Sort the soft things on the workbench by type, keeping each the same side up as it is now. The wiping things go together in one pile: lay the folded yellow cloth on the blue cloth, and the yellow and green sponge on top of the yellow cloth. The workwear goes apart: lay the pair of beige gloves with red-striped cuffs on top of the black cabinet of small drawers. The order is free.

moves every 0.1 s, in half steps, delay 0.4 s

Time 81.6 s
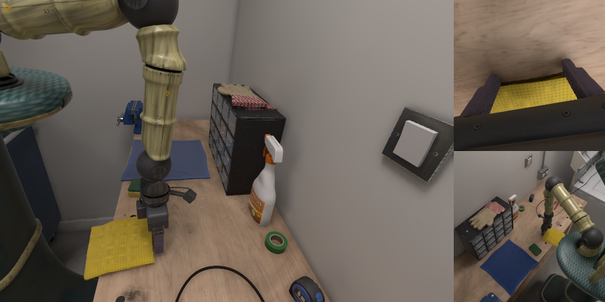C529 R469634358500600500534500406092e468498365

R472448494527532490500e462452397
R458468488534540489500e457478374
R452482486535540487500
R453490487537542489500
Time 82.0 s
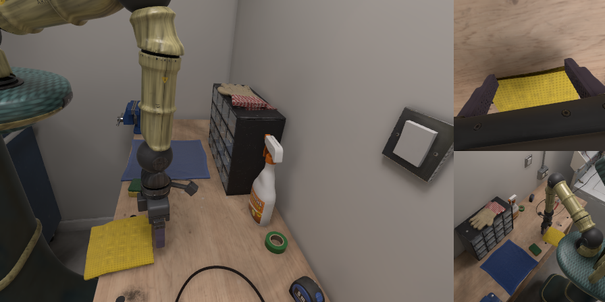C529 R469625359502600504529503404096e464488359

R456494487537542489500
R458492486535542487500
R458490486537542486500
R459490487535540487500
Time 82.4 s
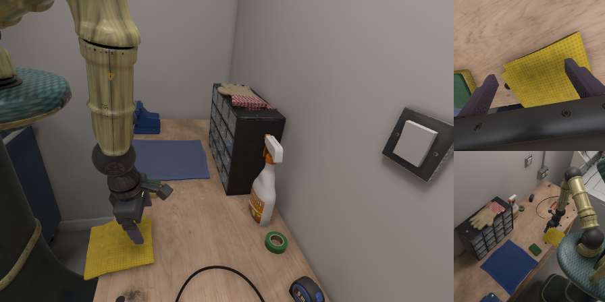C529 R458620356518594529497530405096e453487330

R459490484535542487500
R458490483535542487500
R456490481537542486500e355562413
R455488480535540487500e350562434
